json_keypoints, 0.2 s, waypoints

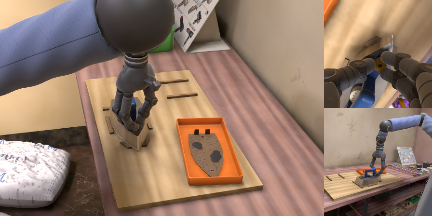R 594 -175 88, 0 1 -100, -95 -32 0, 7, tips 0 -15 176, 15 14 177, -15 14 178. Base. Camera 220 -1218 830, 34 78 -53, 93 -38 3
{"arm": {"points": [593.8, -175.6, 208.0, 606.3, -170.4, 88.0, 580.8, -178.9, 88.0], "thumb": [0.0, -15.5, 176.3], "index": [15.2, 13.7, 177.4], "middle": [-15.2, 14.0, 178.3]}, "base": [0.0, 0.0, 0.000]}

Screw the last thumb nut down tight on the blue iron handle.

{"arm": {"points": [593.6, -175.7, 208.7, 603.1, -172.7, 88.7, 583.5, -176.6, 88.7], "thumb": [0.0, 5.4, 166.2], "index": [15.2, 0.3, 171.5], "middle": [-15.2, -3.2, 171.1]}}
